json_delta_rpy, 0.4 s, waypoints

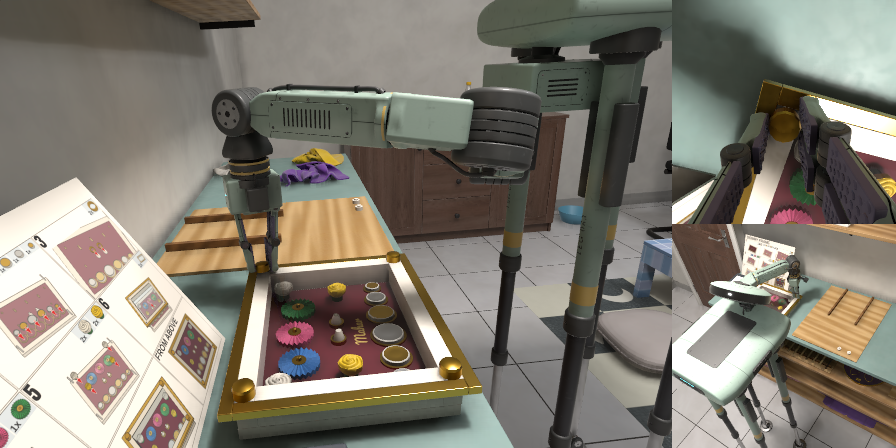R 702 146 77, 0 0 -100, -96 -27 0, 23. Base. Camera 621 828 383, -7 -93 -35, -99 9 -5

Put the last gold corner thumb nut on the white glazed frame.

{"arm": {"position": {"x": -2.8, "y": -1.6, "z": -3.0}, "rotation": {"roll": -0.2, "pitch": 0.1, "yaw": -0.1}, "grip": 0.00}, "base": {"forward": -0.1, "left": 0.0, "turn_left": 0.0}}
